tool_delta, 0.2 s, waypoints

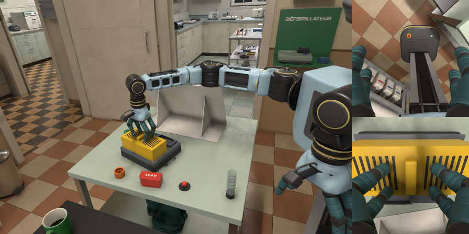R -166 504 805, -1 100 2, -80 -2 60, 51, tips 19 -34 131, 19 34 131, -19 34 131, -19 -33 131. L 248 384 307, 0 100 0, -39 0 92, 112, tips 19 66 131, 19 -66 131, -19 -66 131, -19 66 131. Base. Camera 632, -2 47 88, 100 5 0

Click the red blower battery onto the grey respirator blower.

R500499501500500500504t500498500i500502500m500502500r500497500 L500499500500500500500 B500500501
